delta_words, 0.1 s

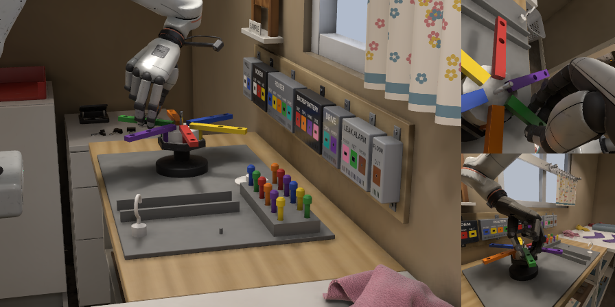R -202 446 1844, -27 96 4, -27 -3 -96, 14, tips 21 49 176, 34 84 178, 9 84 178, -14 61 79, -31 59 72. Base. Camera 583, 0 28 96, 100 0 0

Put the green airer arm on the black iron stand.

R right 0 tipaway 0 close 3t499499500i500500500m500500500r499500500l501500501 B500500500
